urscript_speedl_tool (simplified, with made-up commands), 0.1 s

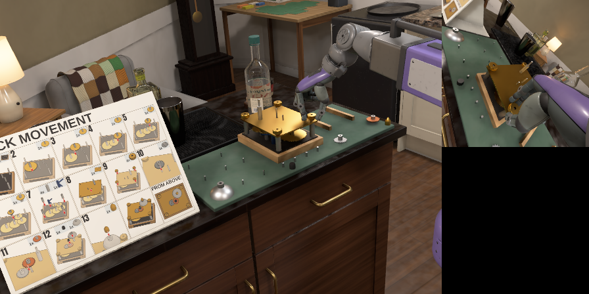R 185 496 1120, 2 100 0, -90 2 43, 21, tips 16 29 123, 24 65 123, 6 66 123, -8 31 78, -18 32 70. Base. Camera 599, -5 45 89, 99 12 0

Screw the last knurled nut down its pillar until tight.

speedl(in_tool([-0.006, -0.006, -0.002, -0.01, 0.01, -1.56]), a=5)
rq_move(242)
set_thumb([0.004, 0.042, -0.018])
set_index([-0.005, -0.023, -0.005])
set_middle([0.000, -0.008, -0.014])
set_ring([0.000, 0.000, 0.000])
set_little([0.000, 0.000, 0.000])
set_base([0.000, 0.000, 0.00])
